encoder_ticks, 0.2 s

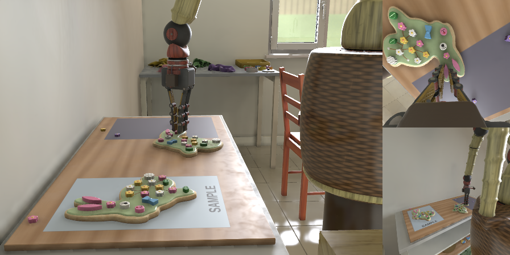R joints 2 31 42 86 0 21 -84, 567 -15 48, 0 0 -100, 99 -14 0, 13. Torso joints 368. Base. Camera 118 1092 353, 33 -91 -25, -94 -34 -1
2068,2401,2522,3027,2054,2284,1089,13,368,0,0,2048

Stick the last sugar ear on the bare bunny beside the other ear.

2068,2405,2522,3024,2053,2284,1090,28,368,0,0,2048
